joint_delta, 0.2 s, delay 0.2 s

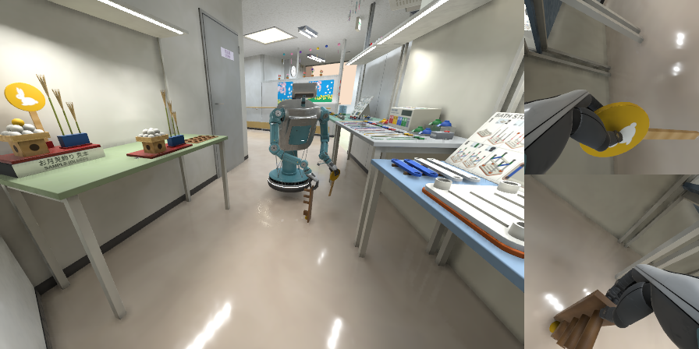R joints 48 16 -61 75 18 -43 15, 539 -44 334, -5 -7 -100, 76 64 -9, 6, tips 14 32 124, 21 53 125, 5 55 125. L joints 1 27 -31 105 -40 -68 55, 372 312 346, -10 46 -88, -99 -16 2, 3, tips 14 -36 124, 20 -54 126, 3 -55 125. Torso joints 20. Base. Camera 1790 -905 1036, -88 29 -37, 32 95 -1

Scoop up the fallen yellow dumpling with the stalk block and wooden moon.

R500501500503500498500494t507531487i498478488m500493496 L500500500501500499500497t502476490i500517493m501509496 B496497500
